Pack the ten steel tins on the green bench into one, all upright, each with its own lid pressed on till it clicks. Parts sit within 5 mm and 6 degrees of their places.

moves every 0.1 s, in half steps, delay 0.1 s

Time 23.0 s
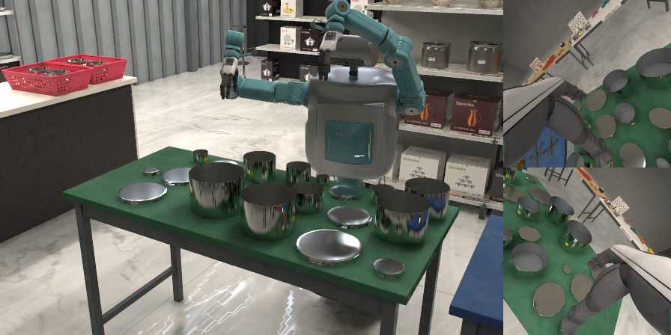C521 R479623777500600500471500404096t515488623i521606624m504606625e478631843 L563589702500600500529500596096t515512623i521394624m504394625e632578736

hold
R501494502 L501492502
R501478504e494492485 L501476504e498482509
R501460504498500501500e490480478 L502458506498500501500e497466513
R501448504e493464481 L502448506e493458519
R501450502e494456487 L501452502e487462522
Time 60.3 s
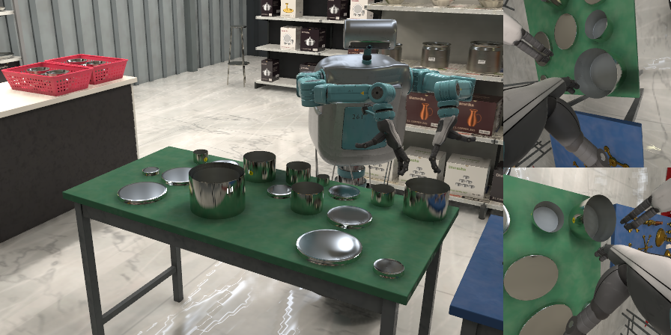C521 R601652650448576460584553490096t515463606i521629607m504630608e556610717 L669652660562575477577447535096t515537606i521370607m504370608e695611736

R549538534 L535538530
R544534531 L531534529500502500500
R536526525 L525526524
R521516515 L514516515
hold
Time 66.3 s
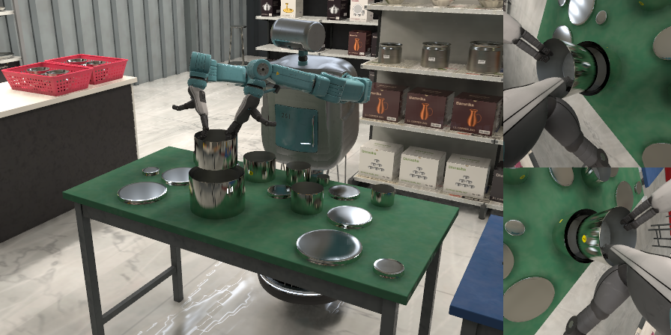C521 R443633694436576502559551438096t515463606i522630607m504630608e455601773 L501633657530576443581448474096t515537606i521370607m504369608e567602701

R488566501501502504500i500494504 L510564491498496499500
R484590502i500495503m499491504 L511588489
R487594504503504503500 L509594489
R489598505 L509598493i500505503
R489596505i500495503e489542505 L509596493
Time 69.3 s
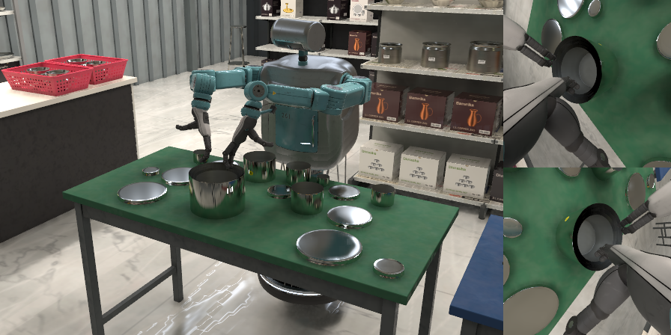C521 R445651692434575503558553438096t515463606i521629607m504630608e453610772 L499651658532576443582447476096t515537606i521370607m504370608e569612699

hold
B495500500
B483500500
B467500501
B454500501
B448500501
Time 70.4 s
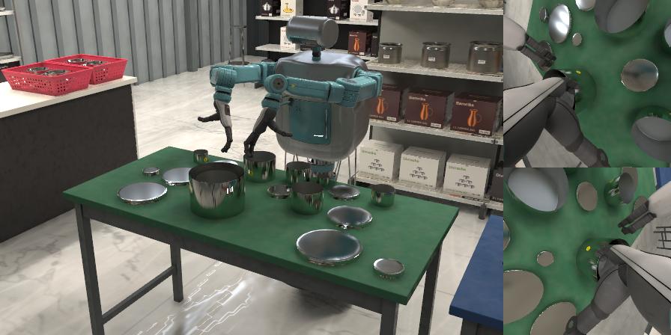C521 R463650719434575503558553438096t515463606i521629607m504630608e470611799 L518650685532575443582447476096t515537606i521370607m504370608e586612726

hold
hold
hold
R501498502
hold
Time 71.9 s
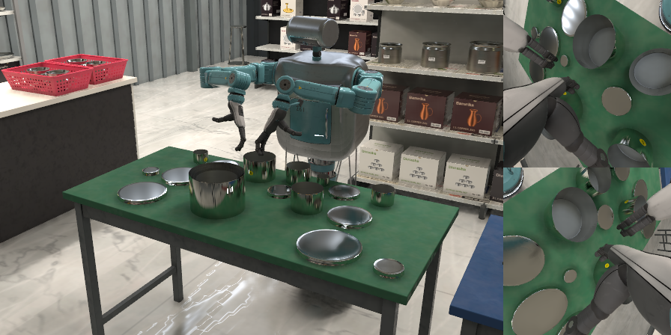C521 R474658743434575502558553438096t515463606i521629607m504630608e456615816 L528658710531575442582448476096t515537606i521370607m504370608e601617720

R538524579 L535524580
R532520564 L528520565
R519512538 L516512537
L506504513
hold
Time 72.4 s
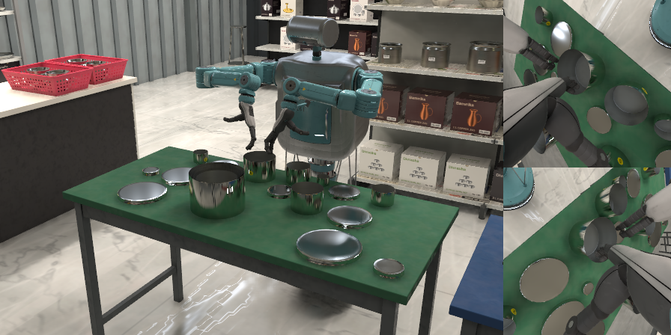C521 R483663761434575502558553438096t515463606i521629607m504630608e451617824 L536663728532575442582447476096t515537606i521370607m504370608e604620719

hold
L500500500
L500500500500502500500
R500510500 L500510500
R499526498500502500500 L498526501
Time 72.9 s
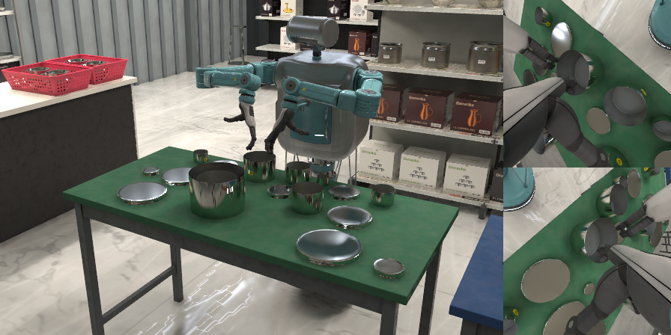C521 R484664761434575503558553438096t515463606i521629607m504630608e451617824 L536663728532575442582447476096t515537606i521370607m504370608e604620719

R499546498 L498546501
R499562498 L499564498
R498556501 L503556497
R493528506 L509530495
R488506508 L513506494
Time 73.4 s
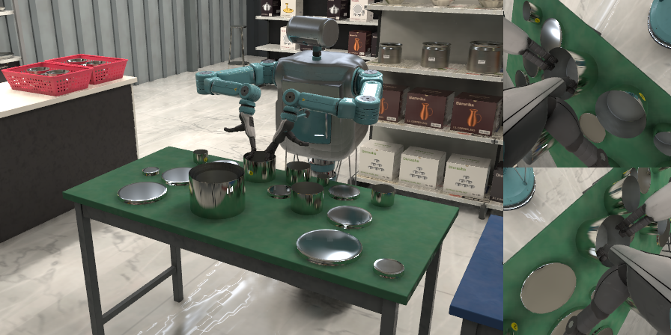C521 R483675761434575504557553438096t515463606i521629607m504630608e451624824 L536675728532575442581447476096t515537606i521370607m504370608e604627719

R486500510 L514500492
R482488503 L507488488
R475468492 L493468481
R465448479m500496503e497468503 L477446471i500503502m500504502
R456434469i500496503m500494503e499462498 L466434462
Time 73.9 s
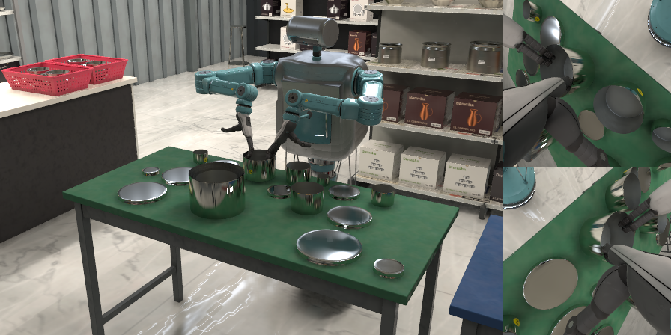C521 R480673761435576503558552438096t515463606i521633604m504634606e450623827 L537673726531576443582448475096t515537606i521367605m504366606e606626719

R448428463i500495504m500493504e502462493 L459428457i500505503m500505503
R446426461501502502500 L456426454m500506503e463452510
R443426460i500494505m500492504 L454426453i500505504m500506504
R443426460m500492504 L454426453i500505504m500507504
R443430460i500494505 L456430452i500506504
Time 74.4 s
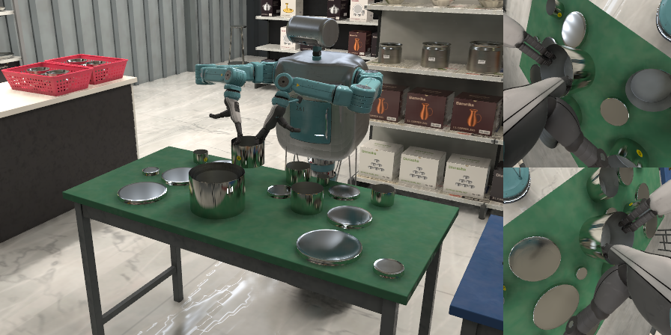C521 R468655751435576503559552438096t515463606i521632605m504633606e451613825 L525655716531576443582448475096t515537606i521368605m504367606e597615721

R443428460i500494504m500492504 L456428452i500506504m500508504
R446432463m500491505 L461432455
R452440470i500493504 L466440460i500506504m500508504
R463458479 L477460469i500506505
R477480492m500491504 L493480481i500507505m500509505
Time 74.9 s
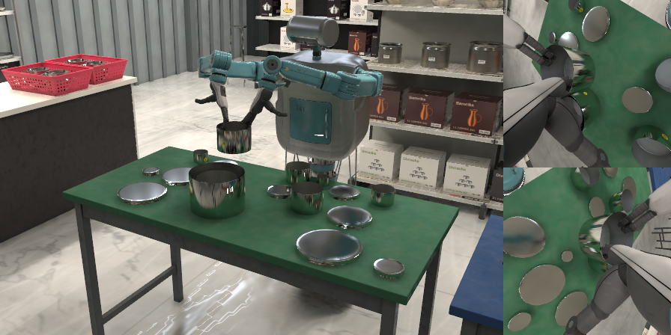C521 R457638740436576502559552438096t515463606i521630607m504632607e456606818 L513638706531576443582448475096t515537606i521369606m504368607e584605728

hold
Ri499494504m500491504
R489500505 Lm500509504
hold
Li499507504 B505498503
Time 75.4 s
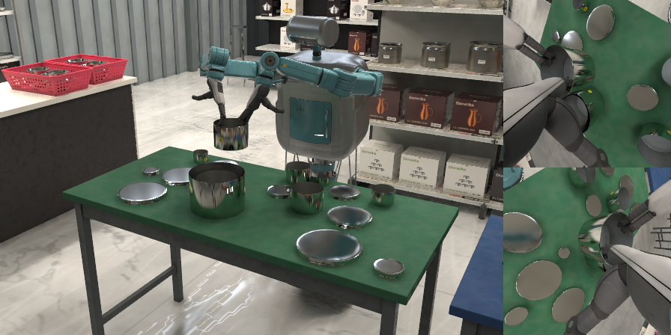C521 R455635739435576502559552438096t515463606i521630607m504631608e457604816 L511635704530576443582448474096t515537606i521370607m504369608e582604730

B516494509
Rm499491505 B530490517
Lm500509504 B542486524
B550483530
Lm500509505 B554481532
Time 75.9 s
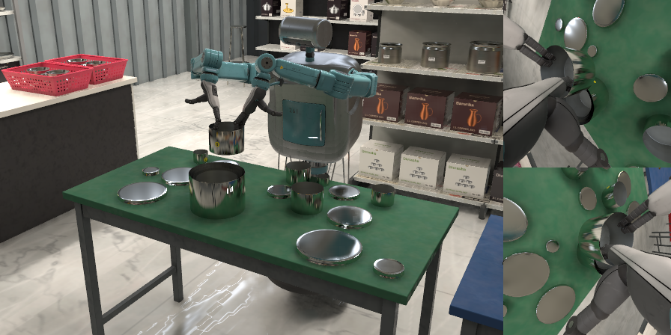C521 R450635722435576498563552441096t515463606i521630607m504631608e449604803 L507635690533576444583449479096t515537606i521370607m504369608e578604722

B554481532
Rm500490505 B550483529
Li500506504 B542486525
B530489518
Ri500494504m500489504 B517494510
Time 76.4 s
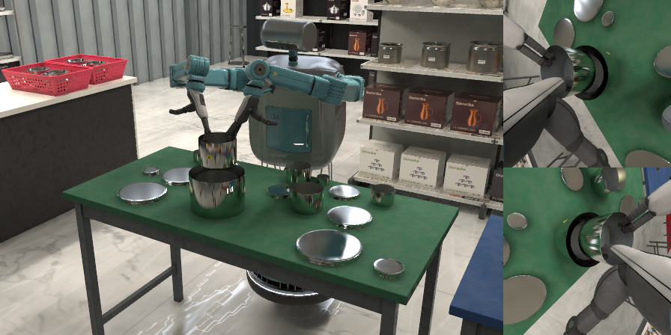C521 R442635689436576491569552449096t515463606i521630607m504631608e432604768 L503635664539576449585449488096t515537606i521370607m504369608e570604703

hold
hold
Li501506505
Rm500490505
hold
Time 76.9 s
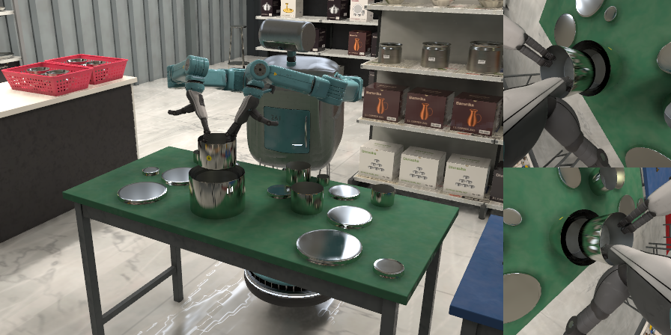C521 R442635686436576490569551449096t515463606i521629607m504630608e430604763 L503635662539576449585449489096t515537606i521370607m504369608e569604700

hold
Li500507504
Lm500510504
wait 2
R493524506501502502500 L504522501499498498500i500506503
R486550510i500495503 L507548502499496496500
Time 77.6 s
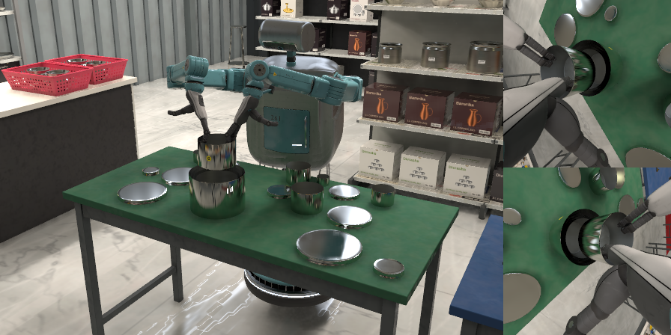C521 R442635686436576490569551449096t515463606i521630607m504631608e430604763 L503635662539576449585449489096t515537606i521371608m504370608e568604700

R482576511 L506576500
R484592511 L508592500
R490602507i500496503 L508602498i500505503m500508504
R491602505e491540507 L507602496
R490592503 L507594496i500504503
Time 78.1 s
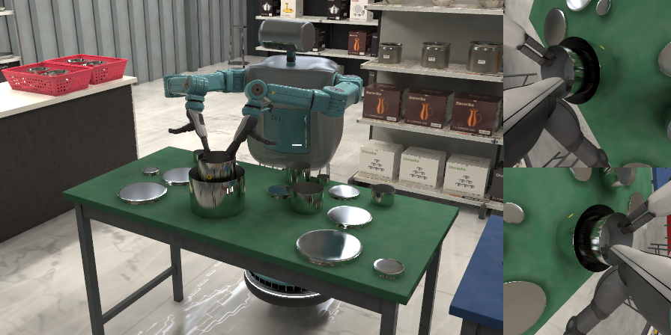C521 R441654688436576490570551450096t515463606i521629607m504630608e426615766 L502654664540576449585448490096t515537606i521371607m504370608e571615698

R492578502501502504500 L507578496
R492548502 L507548496m500507504e506518500
Ri500497502
R492502502 L509502495i499503502m500507503
Rm499492504
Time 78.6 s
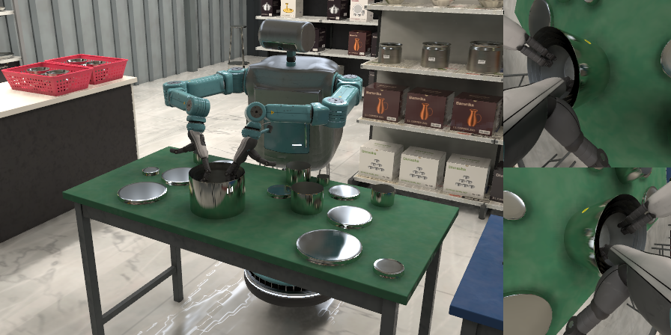C521 R441670687436576490569552450096t515463606i521629608m504629609e425621766 L502670664540576449585448490096t515537606i521371608m504370608e571622698

Ri500497501m499492503
hold
Ri500498501 Li500503502
R490506503m500493503 L507506496m500507503
R490514503 L505514496
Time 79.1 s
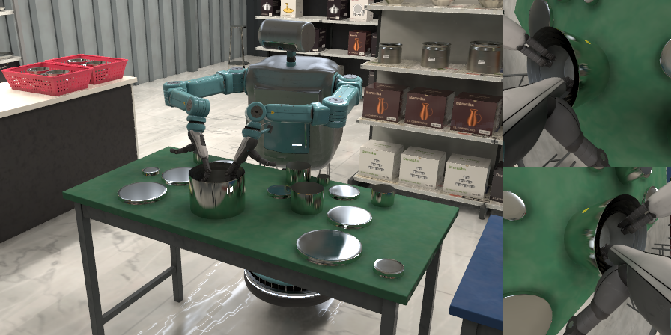C521 R442670688436576490569552450096t515463606i521629607m504629608e425621766 L502670664540576449585448490096t515537606i521371607m504370608e571622698

R496514501 L501514498
R504504499 L496504501m500506503
R512498497 L490498503i500502501
R515496494i500500501m500495503 L485496506
R511492495i500502499m500498502 L487492506i500498499m500502501
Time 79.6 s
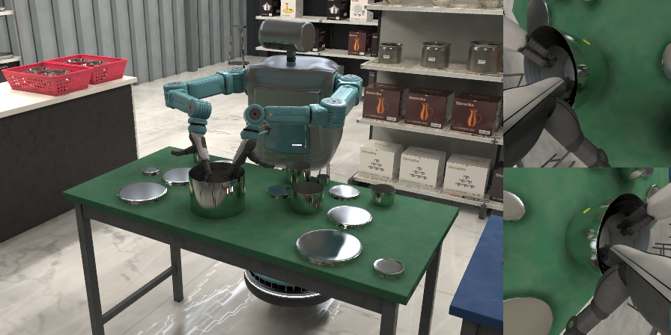C521 R442672687435576490569552449096t515463606i521628608m504627609e426622766 L501672664541576449585448490096t515537606i521373609m504372609e570623698

R506486498m500502499 L494486502i500497498m500498499
R502470499m500506497 L498470501m500495498
R502452499i500501499m500506497 L500452500m500495498
R498438501 L502438499
R495432504 L504432499
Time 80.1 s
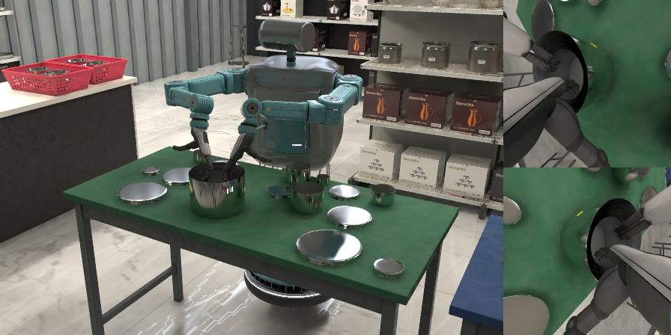C521 R444667687435575491568553449096t515463606i521629608m504628610e427619764 L499667665542575449584447491096t515537606i521370607m504372609e568620699

R495434504 L506436498m500499499
R494444502 L506444498
R498466501 L504464499
R498486501 L500486500
hold
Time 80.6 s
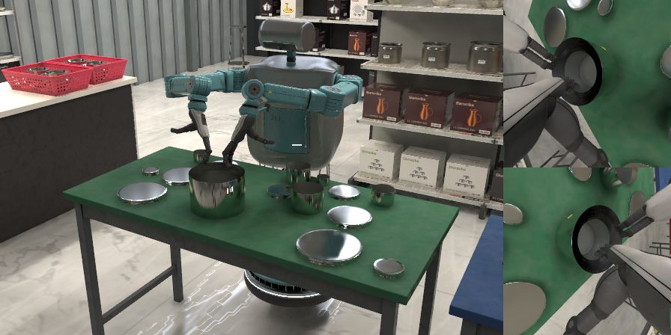C521 R443651687435575491568553449096t515463606i521630607m504630609e427613764 L500651665542575449584447491096t515537606i521370607m504369608e568613699

hold
R500526500500502500500e499504498 L500526500
R502552499 L501552502e507522496
R500566500 L502566499e509528495
R500568500 L502568499
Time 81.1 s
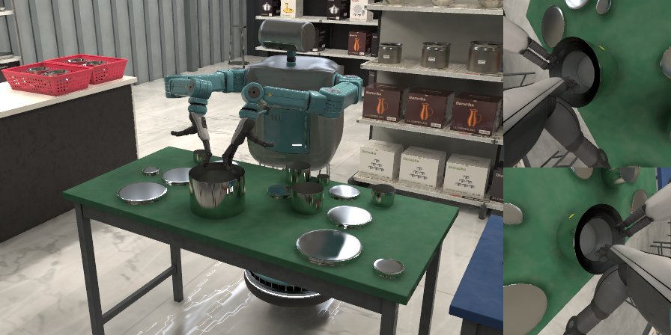C521 R443656687435575491568553449096t515463606i521630607m504630609e427614764 L500656665542575449584447491096t515537606i521370607m504369608e568615699

R500570500 L501570502
R500566500 L500566500
R495542504 L505542496
R491514505 L512516497
R489500505 L512500497
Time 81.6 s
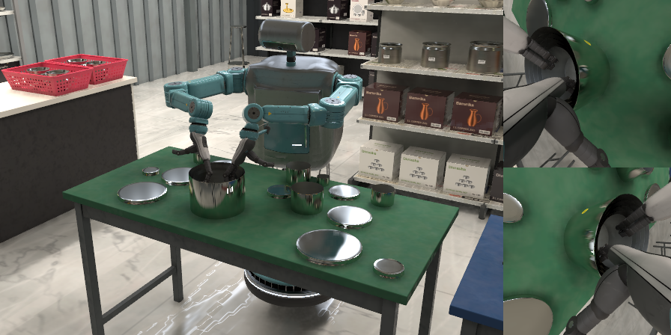C521 R443672687435575491568553449096t515463606i521630607m504630609e426622765 L501672664542575449584447491096t515537606i521370607m504369608e569623699

R488498503 L511498495
R490494503m500499500 L507494496
R494490502 L505490496m500502501
R496490501 L504490499i500502502m500503502
Ri500497502m500496502 Li500503502m500504502
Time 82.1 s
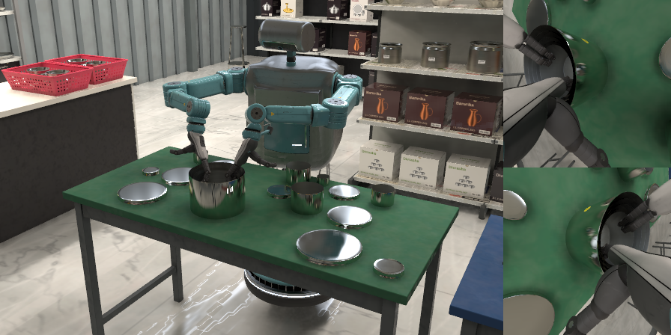C521 R441671688435576491568552449096t515463606i521632606m504633607e425622767 L502671664541576449585447490096t515537606i521368605m504367607e572623698

hold
Rm500495503 Li500504503m500505503
Ri500497503 L503500497
R496506499i500496503m500494503 L503506495m499505503
R495512497 L500510494
R499510496502502501500 L497508497i500504503
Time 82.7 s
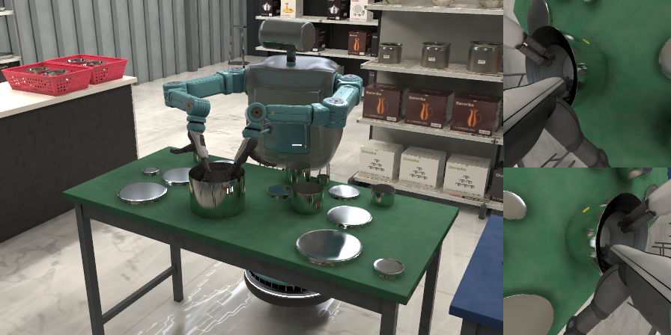C521 R441671688435576491568552449096t515463606i521631606m504632607e425622767 L502671664541576449585448490096t515537606i521369606m504368607e571623698

R507502496m499494503 L492502500m500505503
R513496496i499497502 L487498506
R515494494 L483494507
R511492495i500502499m500499501 L487490506i500499499m500501500
R506486498m500503499 L496484501i500498498m500498498
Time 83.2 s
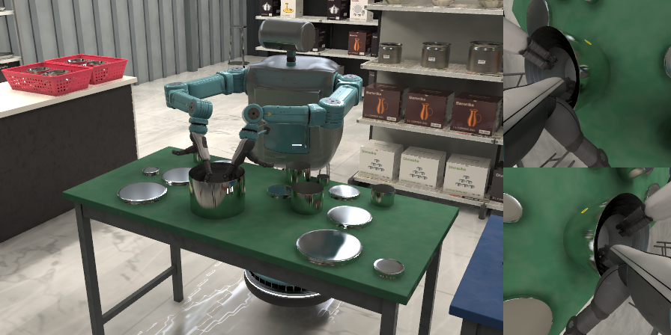C521 R443672687435576492568553449096t515463606i521627609m504626610e427622764 L500672665542575449584447491096t515537606i521373609m504373610e568623699

R502468499m500504498 L500468500i500497498m500497498
R500448500i500501499 L500450500
R498436501 L502436499m500498499
R494432502e500462500 L506432498e502458499
R494438502 L506438498
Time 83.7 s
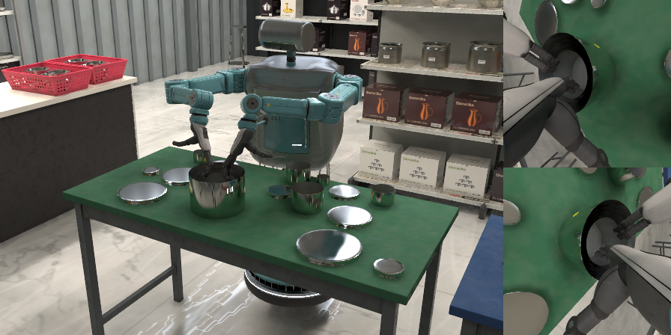C521 R444662686435576492568553449096t515463606i521630607m504630608e428618764 L499661665542575449584447491096t515537606i521370607m504370608e567618699

R495448504 L506450498
R498470501 L502472499
hold
L500498500
hold
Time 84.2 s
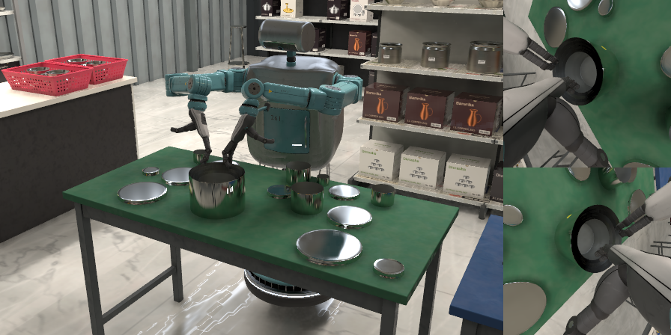C521 R443651687435576492568553449096t515463606i521630607m504630608e428612764 L500651664542575449584447491096t515537606i521370607m504370608e568612699

R504498499 L504498501
R528488496500496500500 L528490503500496500500
R557480490500492500500 L557482505500492500500
R584486487501488502500 L583486506500490500500
R596502486501488502500 L595500507500488500500
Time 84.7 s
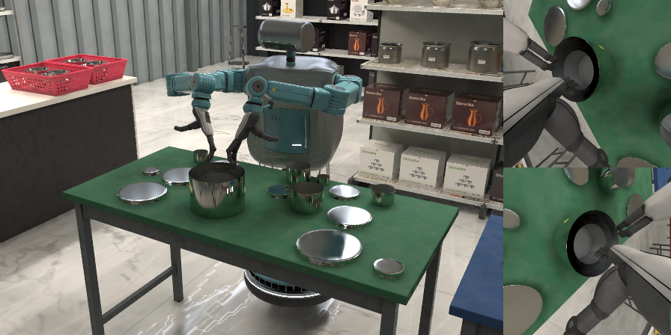C521 R449649686435576490569553451096t515463606i521630607m504630608e430611761 L506649665543575450585447493096t515537606i521370607m504370608e573612697

R600514485500486500500e542500464 L600512508502486499500
R600518485500486500500e548498462 L600518510501486498500
R600518485498486501500 L600518510501486498500
R600518485500488500500 L600520510501486498500e592508502
R599520483500488500500 L598520508502486499500
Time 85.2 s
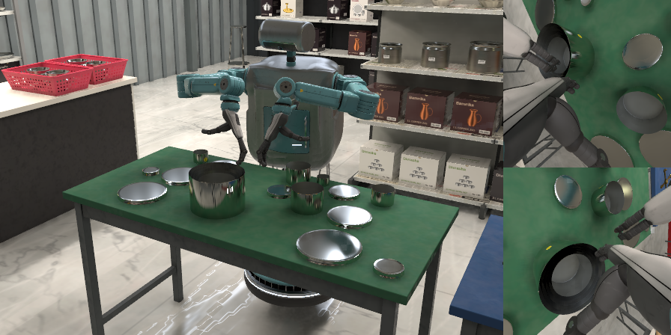C521 R475651681436575482574554459096t515463606i521630607m504630608e442611751 L532651667549575455585447503096t515537606i521370607m504370608e598615693

R597520483500486500500 L598520508500486500500
R598522485500486500500 L596520509499486498500
R598524485500486500500 L596522509501486498500
R597528483498486501500e574506475 L594528509502486499500
R593532484498488501500 L589532508500486500500
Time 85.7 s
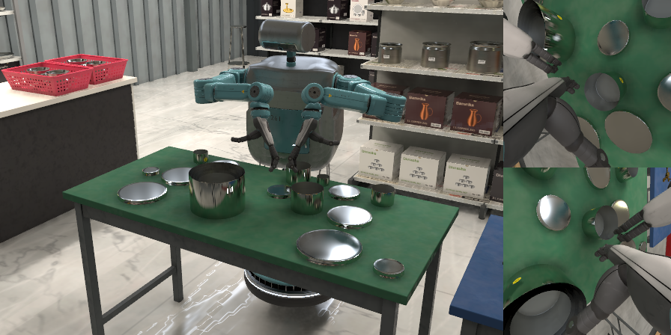C521 R501657677438575475578554469096t515463606i521630607m504630608e460613742 L558657670554575462583446514096t515537606i521370607m504370608e622618697

R576538489500490500500 L574540506499490498500
R556544491500492500500 L554544506501492498500
R528530494 L528528503
R510510497
L500500500
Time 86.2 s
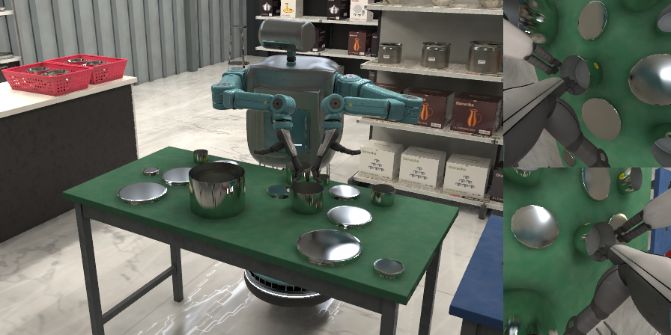C521 R519666674440574470580555475096t515463606i521630607m504630608e475617738 L576666672558575467582446520096t515537606i521370607m504370608e637622705

hold
R498502501 L500504500
R500516500 L500518500
R500534500499500498500 L500536500
R500552500 L500554500
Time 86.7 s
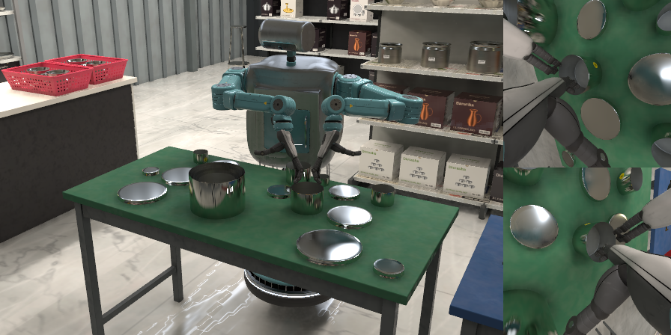C521 R519667674440574470580554475096t515463606i521630607m504630608e475618738 L576667672558575467582446520096t515537606i521370607m504370608e637623705

R498558499 L500558500
R494540500 L506538500
R490514501 L512514499
R486500502 L515502500
R485494500 L513494501
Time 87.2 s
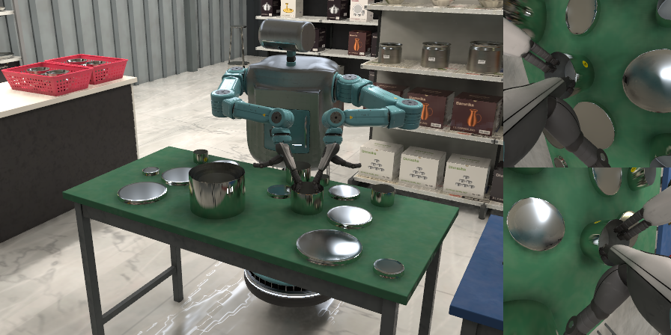C521 R518678673441575470580554475096t515463606i521630607m504630608e473624738 L577678672558574467581446521096t515537606i521370607m504369608e638627706

R487468499m501499501 L510470499i500501500
R487438499 L504438499i500502501m500503502e506470498
R482412501501502502500i500497502m500496502e488446501 L496412499i500503502m500504503
R474398503501504502500 L485398498499502498500i500504502m500505503
R458396505501506502500i500496503m500495503e475434509 L468398496499504498500i500504503m500506504
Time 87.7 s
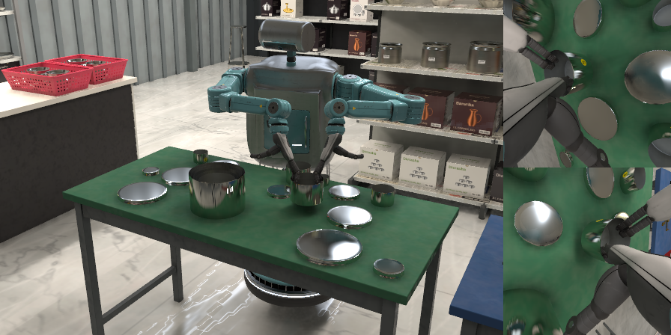C521 R516669674441575469581553475096t515463606i521632605m504634606e471618739 L578669672557575466582446520096t515537606i521368605m504366606e639622706

R442406508501508502500i500496503m500494503e463440515 L453404494499506498500i500505503m500507504
R424420511501512502500i500495504 L433418492499508498500
R411434514501514502500m500493504 L421432491499508498500i500505504m500507504
R399448516501514502500i500494504 L410448490499510498500
R391462518501516502500m500493504 L404462489499512498500m499508504
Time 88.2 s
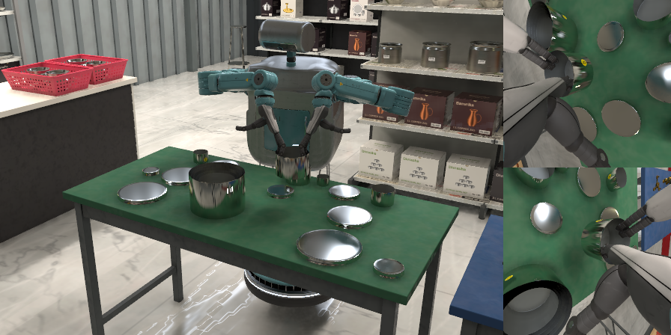C521 R501644676440575473579553470096t515463606i521632606m504633607e460605742 L562644670554575462584447514096t515537606i521369606m505367607e624612698

R388474516501516502500m500492504 L399474489499512496500
R386482517501516502500i500494504e436490539 L397480487499512496500e401476488
R387484519501516504500 L397482487499512498500i500505504m499509504e406476497
R389484518501518504500m499492504 L397484489498512499500
R389490518503518503500i500494504 L399490487498512499500i500506504
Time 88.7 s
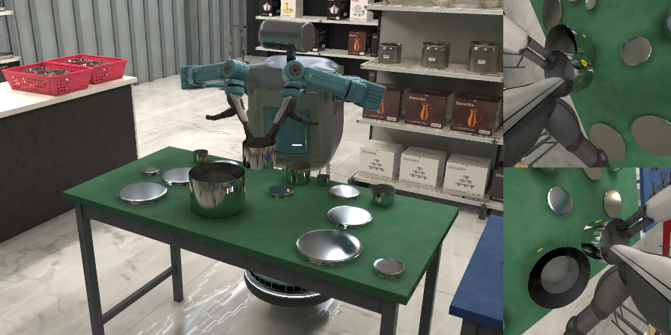C521 R474637681437575480575552460096t515463606i521631606m504632607e443602752 L534637667549575456585447503096t515537606i521369607m504368607e598606694

R389498518502516501500 L399498487499514498500
R391514518501516502500i500494504m500491504 L401512486499514498500m500509505
R399530518501516504500 L408528488498512499500i500505503
R423550513501512504500 L433550490
R448560508501508504500i500494504m499491505e475524522 L462560490497504497500m500509504
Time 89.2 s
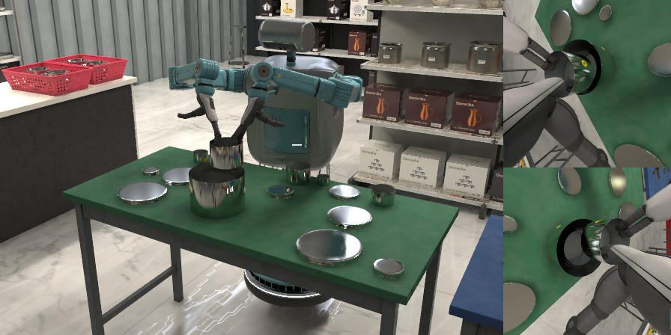C521 R449638686436576489570552451096t515463606i521630607m504631607e431606761 L506638665543576451584447492096t515537606i521370607m504369608e572606699

R472544506 L488542493
L502516493
hold
Li500505502
R488504503
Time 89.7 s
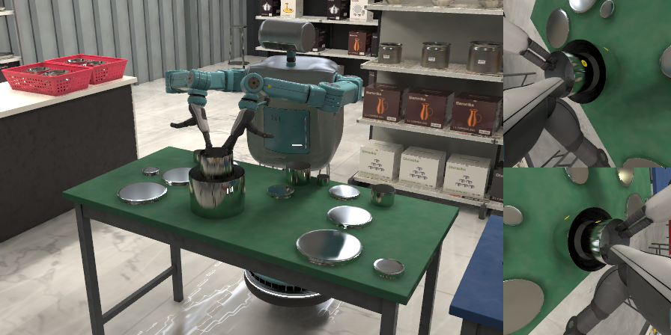C521 R443646687435576490569552450096t515463606i521630607m504631608e428609764 L500646665542575449584447491096t515537606i521371607m504370608e567610700

R488522503m500491504 L509520495i500504502
R490550503 L507550496e509520495
R490576501 L507576494
R492588500i501495503 L505588495
R494586502 L505586495
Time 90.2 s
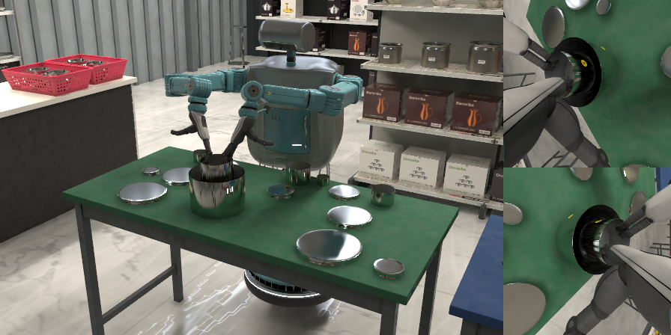C521 R443653687435576491569552450096t515463606i521629607m504630608e427613764 L500653665542575449584447491096t515537606i521371607m504370608e568614699

R494578502 L505576496i500503503
R494554502 L505554496
R494526502m499493503 L507526496
Ri500497502
Rm499494503 Li500502502m500507504
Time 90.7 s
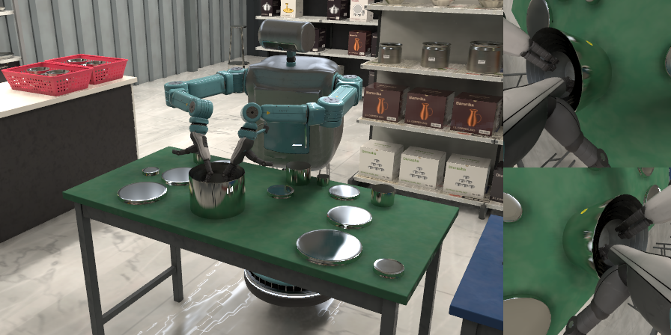C521 R443671687435575491568553450096t515463606i521628608m504629609e427621765 L499671665542575449584446491096t515537606i521371608m504370608e568623699

Ri500498501
R492502502 L507502496i500502501
R492508502m500495503 L507508496
R496514501i501498501 L505512496
R500510500i501499501 L499508498m499507503
